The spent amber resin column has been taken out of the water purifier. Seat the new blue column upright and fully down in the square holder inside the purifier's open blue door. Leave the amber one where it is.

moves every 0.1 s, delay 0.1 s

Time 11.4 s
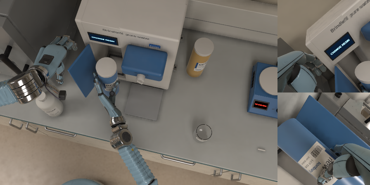C572 R473783353557499582418501557075t520588622i527682613m507678626r488679617l462671585e511794230 L435727348500600500478500403108t516477626i525345627m506345627r489344622l472344603e360717300

R502495520501500499500
R501496521501500499500
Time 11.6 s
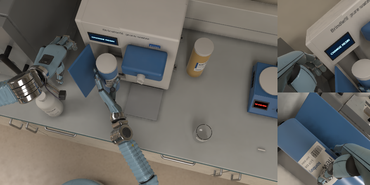C572 R474782358558498582418503558075t520588622i527682614m507678626r488679617l462671585e510793234 L435727348500600500478500403108t516477626i525345627m506345627r489344622l472344603e360717300

R501497521
R502497520
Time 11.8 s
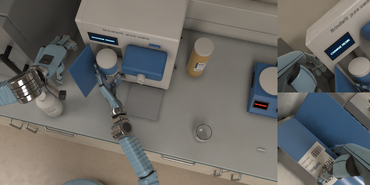C572 R474782363558497582418504558075t520588622i527682613m507678626r488679617l462671585e509791238 L435727348500600500478500403108t516477626i525345627m506345627r489344622l472344603e360717300

R503497518
R503498515
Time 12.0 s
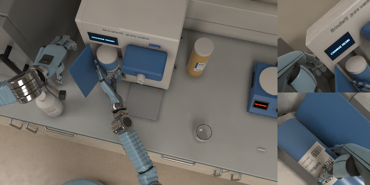C572 R475782368558497582419504558075t520588622i527682613m507678626r488679617l462671585e508790242 L435727348500600500478500403108t516477626i525345627m506345627r489344622l472344603e360717300

R502498512
R501497508
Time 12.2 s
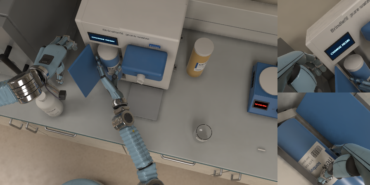C572 R475782371558497582418504558075t520588622i527682613m507678626r488679617l462671585e507789244 L435727348500600500478500403108t516477626i525345627m506345627r489344622l472344603e360717300

R501497505
R500498502
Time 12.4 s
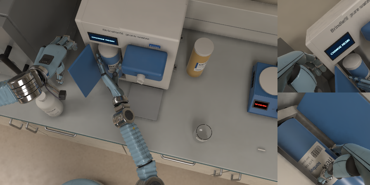C572 R476782373558497582418504558075t520588622i527682613m507678626r488679617l462671585e507788245 L435727348500600500478500403108t516477626i525345627m506345627r489344622l472344603e360717300

hold
hold
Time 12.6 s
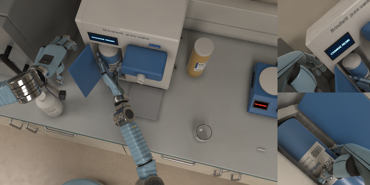C572 R476782373558497582418504558075t520588622i527682613m507678626r488679617l462671585e507788245 L435727348500600500478500403108t516477626i525345627m506345627r489344622l472344603e360717300

hold
R500497499
R500497500
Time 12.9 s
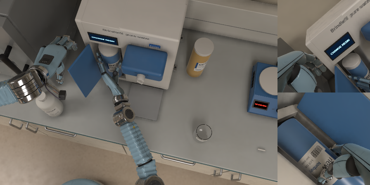C572 R476782373558497582418504558075t520588622i527682613m507678626r488679617l462671585e507788245 L435727348500600500478500403108t516477626i525345627m506345627r489344622l472344603e360717300

R500497503
R501497506
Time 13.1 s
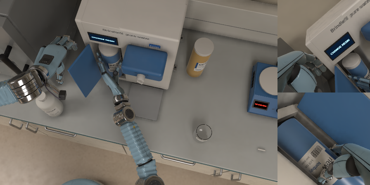C572 R476782374558497582418504558075t520588622i527682613m507678626r488679617l462671585e507788246 L435727347500600500478500403108t516477626i525345627m506345627r489344622l472344603e360717300

R502497509
R501497511
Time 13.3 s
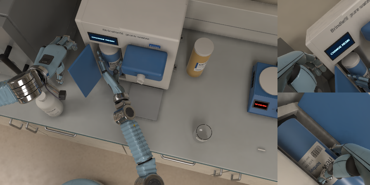C572 R477782376558497582418504558075t520588622i527682613m507678626r488679617l462671585e506787248 L435727348500600500478500403108t516477626i525345627m506345627r489344622l472344603e360717300

R501498512
R501498512
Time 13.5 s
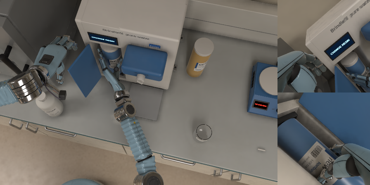C572 R477782380558497582418504558075t520588622i527682613m507678626r488679617l462672585e505786250 L435727348500600500478500403108t516477626i525345627m506345627r489344622l472344603e360717300

R501498510
R500498507
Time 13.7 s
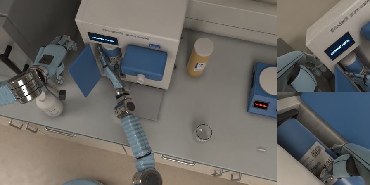C572 R477782382558497582418504558075t520588622i527682613m507678626r488679617l462672585e504785252 L435727348500600500478500403108t516477626i525345627m506345627r489344622l472344603e360717300

R500499503
R500501500
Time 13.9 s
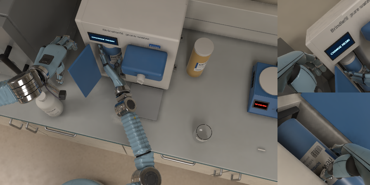C572 R477783383558497582418504558075t520588622i527682613m507678626r488679617l462672585e503784253 L435727348500600500478500403108t516477626i525345627m506345627r489344622l472344603e360717300

R500502499
R499502499
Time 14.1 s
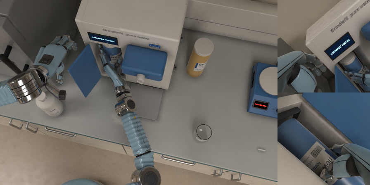C572 R477784383558497582418504558075t520588622i527682613m507678626r488679617l462672585e503785253 L435727348500600500478500403108t516477626i525345627m506345627r489344622l472344603e360717300

R499503499
R499504499
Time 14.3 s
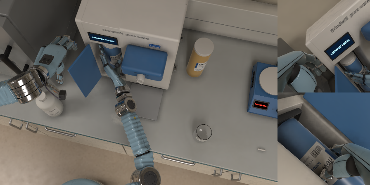C572 R477785383558497582418504558075t520588622i527682613m507678626r488679617l462672585e503786253 L435727348500600500478500403108t516477626i525345627m506345627r489344622l472344603e360717300

R500504499
R500503499
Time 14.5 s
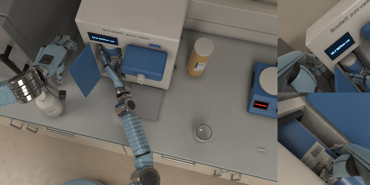C572 R477787384558497582418504558075t520588622i527682613m507678626r488679617l462672585e502787253 L435727348500600500478500403108t516477626i525345627m506345627r489344622l472344603e360717300

R499502499
R499501499
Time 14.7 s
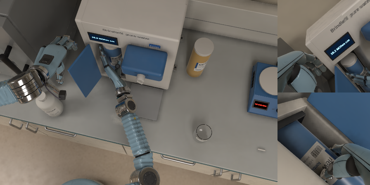C572 R477788384557497582418504558075t520588622i527682614m507678626r488679617l462672585e502788253 L435727348500600500478500403108t516477626i525345627m506345627r489344622l472344603e360717300

hold
hold
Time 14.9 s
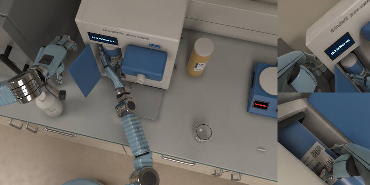C572 R477788383557497582418503558075t520588622i527682613m507678626r488679617l462672585e502788253 L435727347500600500478500403108t516477626i525345627m506345627r489344622l472344603e360717300

Rt498502500i500500501m500505498r499505497l499502497
Rt495499501i500500501m500506497r499506496
Rt493499501i500499501m500507496r499507495
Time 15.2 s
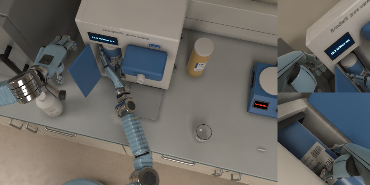C572 R477788383558497582418503558078t520588622i527684612m507681625r488681615l462672584e502788253 L435727347500600500478500403108t516477626i525345627m506345627r489344622l472344603e360717300

Rt493500500m500505497l499502496
Rt496500500m500501500r500499500
